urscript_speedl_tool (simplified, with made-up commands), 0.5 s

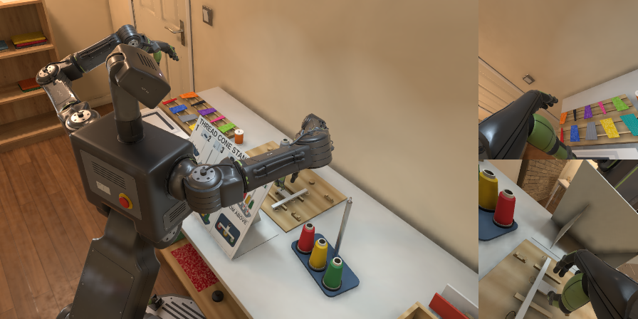R 193 924 1066, 0 100 -1, -81 -1 -58, 36, tips 15 22 124, 24 73 126, 6 73 125, -10 40 66, -21 39 60. L -271 679 1470, 15 96 22, -55 26 -79, 96, tips 15 12 123, 21 -106 124, 4 -106 125, -13 -107 122, -28 -104 102. Base. Camera 1008, 2 61 79, 100 -2 0

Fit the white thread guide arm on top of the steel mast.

right: speedl(in_tool([-0.011, -0.001, 0.036, 0.00, 0.00, 0.01]), a=5)
right: rq_move(159)
right: set_thumb([0.000, 0.000, 0.000])
right: set_index([0.000, 0.000, 0.000])
right: set_middle([0.000, 0.000, 0.000])
right: set_ring([0.000, 0.000, 0.000])
right: set_little([0.000, 0.000, 0.000])
left: speedl(in_tool([0.000, 0.000, 0.000, 0.00, 0.00, 0.00]), a=5)
left: rq_move(0)
left: set_thumb([0.000, 0.000, 0.000])
left: set_index([0.000, 0.000, 0.000])
left: set_middle([0.000, 0.000, 0.000])
left: set_ring([0.000, 0.000, 0.000])
left: set_little([0.000, 0.000, 0.000])
set_base([0.000, 0.000, 0.000])
